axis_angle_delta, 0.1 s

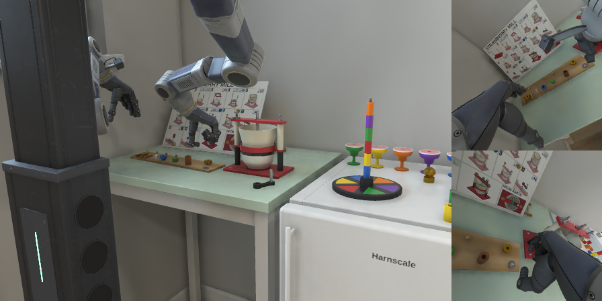R 491 101 930, 1 -1 -100, 89 -45 1, 21, tips 16 22 106, 17 72 108, 6 43 74, -10 40 66, -21 39 60. L 383 340 1034, 0 0 -100, -100 0 0, 96, tips 15 12 123, 21 -106 124, 4 -106 125, -13 -107 122, -28 -104 102. Base. Camera -564 -655 1218, 82 53 -23, 53 -85 -3

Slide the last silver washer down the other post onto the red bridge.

right position: 0.0 0.1 -3.5; rotation: 0.01 -0.17 -0.99 2.5; gripper: 2.1; thumb: 0.0 0.0 0.0; index: 0.0 0.0 0.0; middle: 0.0 0.0 0.0; ring: 0.0 0.0 0.0; little: 0.0 0.0 0.0
left position: 0.0 0.0 0.0; rotation: 1.00 -0.03 0.05 0.1
base: 0.0 0.0 0.0
